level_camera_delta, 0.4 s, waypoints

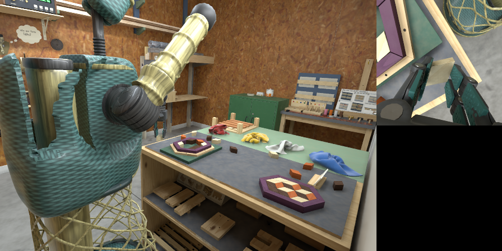R -154 399 1216, 2 100 -1, -100 2 7, 34. Base. Camera 508, 1 27 96, 100 -4 0

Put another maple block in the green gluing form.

R599492466499469501494 B500500500
